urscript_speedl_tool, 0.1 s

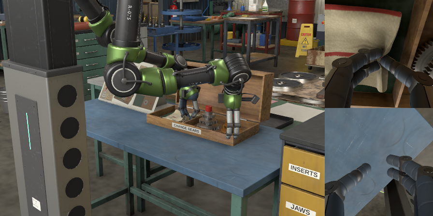R 221 477 1309, 0 100 -2, -3 -2 -100, 24, tips 0 -21 145, 12 20 147, -12 20 146. L 109 569 1755, 0 100 0, 75 0 -66, 0, tips 0 10 144, 12 -3 146, -12 -4 145. Base. Camera 600, 0 29 96, 100 1 0

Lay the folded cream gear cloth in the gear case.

speedl(in_tool([0.000, 0.000, 0.000, 0.00, 0.00, 0.00]), a=5) # right
rq_move(206) # right
set_thumb([0.000, 0.000, 0.000]) # right
set_index([0.000, 0.000, 0.000]) # right
set_middle([0.000, 0.000, 0.000]) # right
speedl(in_tool([-0.002, 0.029, -0.003, 0.00, 0.00, 0.00]), a=5) # left
rq_move(255) # left
set_thumb([0.000, 0.000, 0.000]) # left
set_index([0.000, 0.000, 0.000]) # left
set_middle([0.000, 0.000, 0.000]) # left
set_base([0.000, 0.000, 0.00])
